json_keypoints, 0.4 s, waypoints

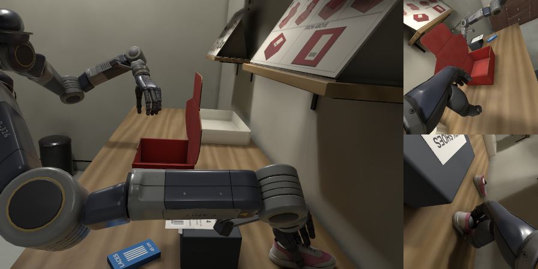R 643 -458 824, 44 -24 -87, 48 88 0, 31, tips 15 23 124, 21 70 125, 4 69 125, -13 65 121, -27 66 109. L 480 195 962, -5 -19 -98, -23 96 -17, 69, tips 15 -5 124, 21 -89 126, 4 -89 125, -12 -89 122, -27 -88 110. Base. Camera 260 -765 1193, 42 86 -30, 91 -41 9
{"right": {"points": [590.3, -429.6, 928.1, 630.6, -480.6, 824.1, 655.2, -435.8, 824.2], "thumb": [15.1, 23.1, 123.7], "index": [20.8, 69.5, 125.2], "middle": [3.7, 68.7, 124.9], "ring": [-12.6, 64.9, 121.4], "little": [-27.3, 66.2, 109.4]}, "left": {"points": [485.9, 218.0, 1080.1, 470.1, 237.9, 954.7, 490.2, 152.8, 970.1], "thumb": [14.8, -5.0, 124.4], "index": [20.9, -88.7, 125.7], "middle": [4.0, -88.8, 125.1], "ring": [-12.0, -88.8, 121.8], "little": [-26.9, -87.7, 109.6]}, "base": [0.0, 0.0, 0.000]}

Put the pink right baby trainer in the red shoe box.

{"right": {"points": [590.2, -430.3, 952.7, 634.5, -474.2, 848.6, 651.6, -443.1, 848.8], "thumb": [15.7, 34.6, 121.3], "index": [20.7, 60.8, 123.4], "middle": [3.8, 64.3, 124.0], "ring": [-12.6, 63.1, 120.5], "little": [-27.3, 64.8, 109.4]}, "left": {"points": [486.3, 217.2, 1080.4, 470.5, 237.3, 955.0, 490.6, 151.9, 970.4], "thumb": [15.0, -5.5, 124.3], "index": [21.0, -88.6, 125.7], "middle": [4.0, -89.6, 124.9], "ring": [-12.0, -89.0, 121.7], "little": [-27.8, -91.4, 108.2]}, "base": [-0.1, 0.1, 0.000]}
